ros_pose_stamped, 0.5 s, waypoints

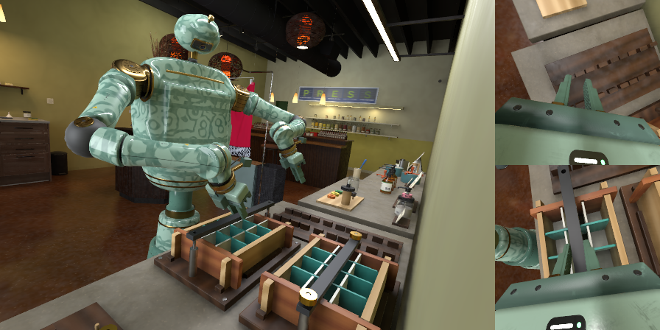R 438 -75 973, -9 61 -79, 99 15 0, 23. L 379 317 1019, 22 48 -85, 91 -42 0, 24. Base. Camera 929 -568 1245, -68 71 -18, 70 70 10
right_pose: {position: {x: 0.4383, y: -0.0752, z: 0.9733}, orientation: {x: -0.615, y: -0.718, z: -0.212, w: 0.247}}
right_gripper: {position: 0.0232}
left_pose: {position: {x: 0.3785, y: 0.3170, z: 1.0192}, orientation: {x: -0.810, y: -0.519, z: -0.230, w: 0.148}}
left_gripper: {position: 0.0244}
base: {forward: 0.0000, left: 0.0000, turn_left: 0.000}

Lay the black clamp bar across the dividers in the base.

right_pose: {position: {x: 0.4382, y: -0.0756, z: 0.9662}, orientation: {x: -0.615, y: -0.718, z: -0.213, w: 0.247}}
right_gripper: {position: 0.0000}
left_pose: {position: {x: 0.3784, y: 0.3168, z: 1.0194}, orientation: {x: -0.810, y: -0.519, z: -0.230, w: 0.148}}
